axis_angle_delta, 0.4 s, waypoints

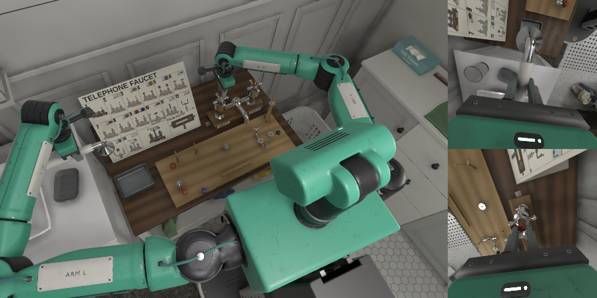R 683 -69 206, -1 1 -100, 100 3 -1, 17. L 506 498 343, 0 0 -100, -99 -13 0, 23. Base. Camera -6 270 1141, 41 -23 -88, -38 -92 7

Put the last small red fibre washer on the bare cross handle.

right position: 0.0 -0.1 -0.7; gripper: 0.0
left position: 0.0 0.0 0.1; rotation: -0.93 -0.36 -0.02 0.1; gripper: 0.0
base: 0.0 0.0 0.0
